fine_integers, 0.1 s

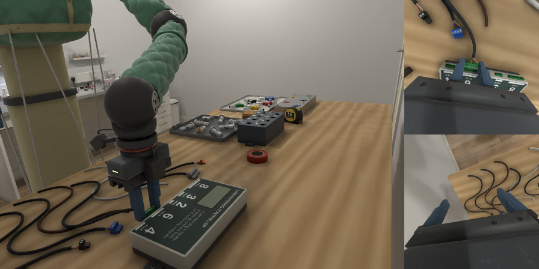R 512 -386 205, 0 0 -100, 0 100 0, 110. L 814 -201 41, -1 1 -100, -11 99 1, 30. Camera 1200 -470 339, -62 71 -32, 76 64 -6
51220,-38593,20502,0,-31400,-25,11000,81400,-20103,4086,1720,-31317,-128,3011

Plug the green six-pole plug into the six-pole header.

51249,-38571,20498,7,-31395,-38,11000,81725,-20144,4099,1712,-31350,-102,2040
